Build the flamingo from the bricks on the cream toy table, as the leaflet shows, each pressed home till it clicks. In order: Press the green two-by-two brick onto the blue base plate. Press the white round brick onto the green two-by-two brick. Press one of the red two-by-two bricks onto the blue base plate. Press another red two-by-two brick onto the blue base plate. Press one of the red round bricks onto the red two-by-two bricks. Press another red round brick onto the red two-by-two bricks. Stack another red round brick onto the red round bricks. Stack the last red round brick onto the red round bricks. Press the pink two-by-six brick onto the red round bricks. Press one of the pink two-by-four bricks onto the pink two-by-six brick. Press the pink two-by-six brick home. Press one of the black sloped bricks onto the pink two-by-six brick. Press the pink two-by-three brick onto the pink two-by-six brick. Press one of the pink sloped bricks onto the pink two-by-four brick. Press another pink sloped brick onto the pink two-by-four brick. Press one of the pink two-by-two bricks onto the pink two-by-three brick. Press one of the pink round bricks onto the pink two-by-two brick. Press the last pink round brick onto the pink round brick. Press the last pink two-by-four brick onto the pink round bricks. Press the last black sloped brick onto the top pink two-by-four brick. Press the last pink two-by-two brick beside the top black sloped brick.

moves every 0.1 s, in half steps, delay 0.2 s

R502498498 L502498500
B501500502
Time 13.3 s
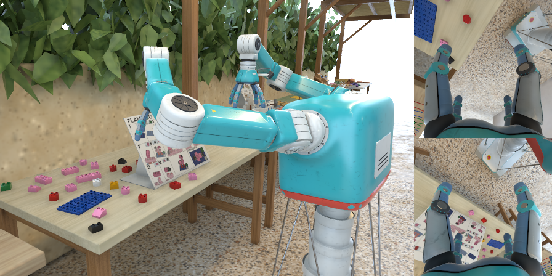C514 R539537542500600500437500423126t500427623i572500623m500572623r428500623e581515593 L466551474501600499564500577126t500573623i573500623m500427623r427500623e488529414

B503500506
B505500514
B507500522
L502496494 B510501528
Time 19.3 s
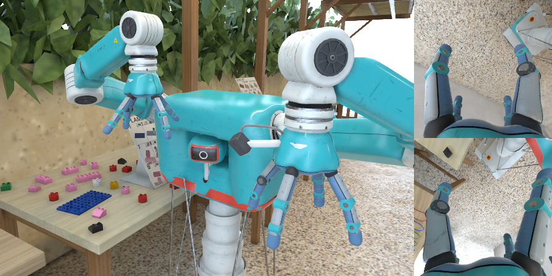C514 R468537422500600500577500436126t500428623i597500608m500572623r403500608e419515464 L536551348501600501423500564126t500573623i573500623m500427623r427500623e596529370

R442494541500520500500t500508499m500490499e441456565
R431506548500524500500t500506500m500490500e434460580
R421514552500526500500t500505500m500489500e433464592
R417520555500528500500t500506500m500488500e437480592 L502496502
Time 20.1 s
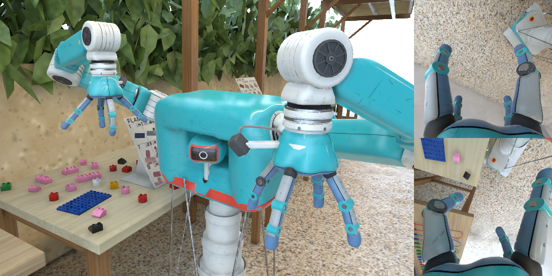C514 R439541440500600500550500413081t500449623i597500608m500544623r403500608e396504492 L536551348501600501424500565126t500573623i573500623m500427623r427500623e596529370

R415526557502528500500t500507500m500494500
R415526557502530500500t500511500m500496500
R415526557500530500500t500503500m500497499
R415526557500528502500t500507498i499500501m500486496r501500501
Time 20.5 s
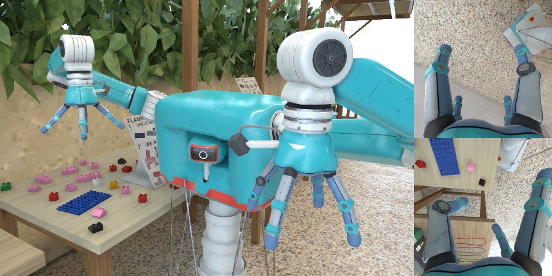C514 R419547452501600500530500405061t500459623i597500608m500533624r403500608e385509512 L536551348501600501424500565126t500573623i573500623m500427623r427500623e596529370

R415526557500528502500t500504500i499500500m500499500r501500500
R415526557500528500500t500506499m500494499
R415526557500528500500t500513497i498500502m500488496r502500502
R415526557500530500500t500501501i502500498m500504501r498500498e510508572
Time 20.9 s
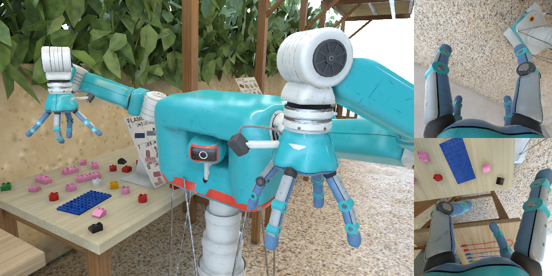C514 R400553464500600500509499400047t500467623i595500610m500527622r405500610e382514531 L536551348501600501424500565126t500573623i573500623m500427623r427500623e596529370

R415526557500530502500t500498501i502500498r498500498
R415524557500530502500i503500497r497500497
R415526557502528500500i503500497r497500497
R415528557502528500500
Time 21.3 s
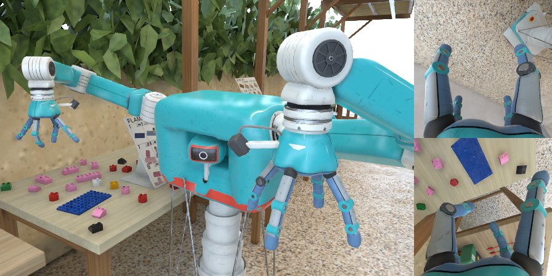C514 R381560476500600499486499401044t500470623i593500611m500528623r407500611e383517547 L536551348501600501424500565126t500573623i573500623m500427623r427500623e596529370

R415526557500530502500
R415526557498528502500
R415526557500528500500
R415526557500530500500
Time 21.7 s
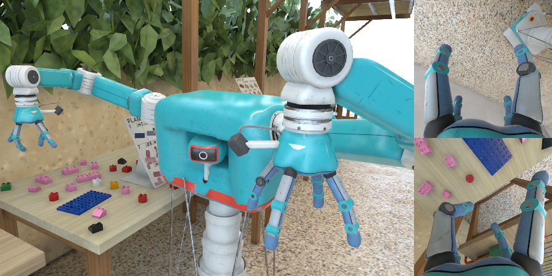C514 R362566488500600500464500407048t500469623i593500612m500530623r407500612e385519556 L536551348501600501424500565126t500573623i573500623m500427623r427500623e596529370

R415526555500530502500
R415526555500528502500
R417530555500528500500
R419536555500528500500
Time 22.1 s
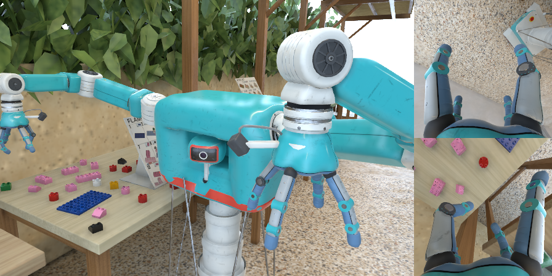C514 R342573501500600500445500417048t500469623i593500612m500531623r407500612e386521559 L536551348501600501424500565126t500573623i573500623m500427623r427500623e596529370

R419540555500528502500
R425548550500530502500
R432558546500530502500
R442568537500526502500e482532461
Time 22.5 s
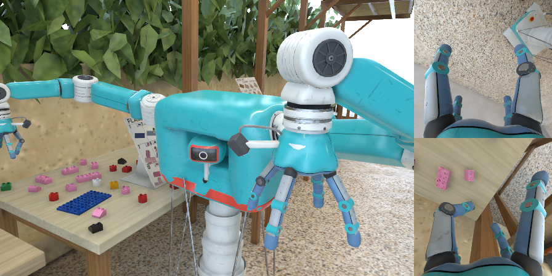C514 R324582512501600500428500431048t500469623i593500612m500531623r407500612e383526556 L536551348501600501424500565126t500573623i573500623m500427623r427500623e596529370

R455574528500524502500e484536463
R471570520500524502500
R485566511502520500500
R492546504500514502500
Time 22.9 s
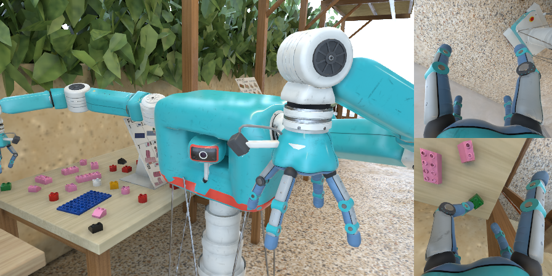C514 R313598520500600500415500447048t500469623i593500612m500531623r407500612e380534547 L536551348501600501424500565126t500573623i573500623m500427623r427500623e596529370

R498518502500506502500
hold
R502496500
hold
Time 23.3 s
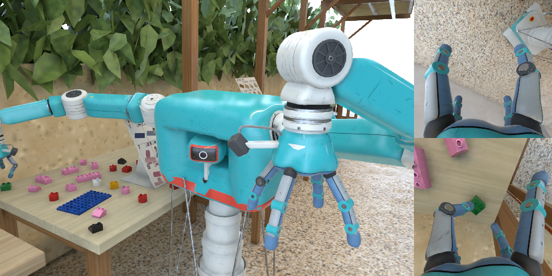C514 R311606521500600500411500454048t500469623i593500612m500531623r407500612e379540544 L536551348501600501424500565126t500573623i573500623m500427623r427500623e596529370

hold
hold
R502494502
hold
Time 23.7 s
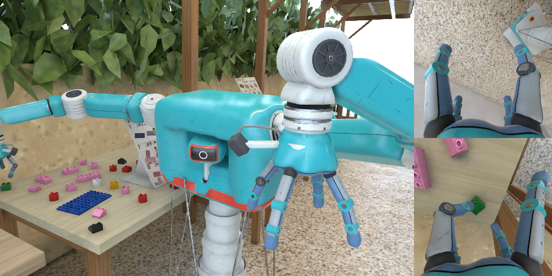C514 R311606520500600500411500454048t500469623i593500612m500531623r407500612e379539544 L536551348501600501424500565126t500573623i573500623m500427623r427500623e596529370

hold
hold
hold
Re498490494
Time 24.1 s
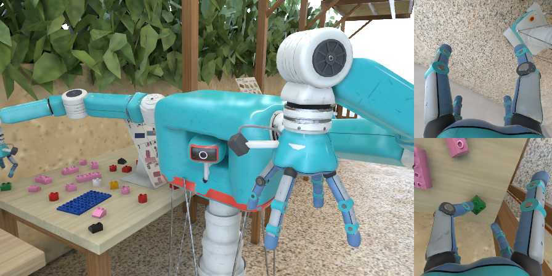C514 R311605521500600500411500454048t500469623i593500612m500531623r407500612e379539545 L536551348501600501424500565126t500573623i573500623m500427623r427500623e596529370

Re498482492
R500496500e497482490
Re499486488 Le500500500
R500496500e499484488 Le500500500
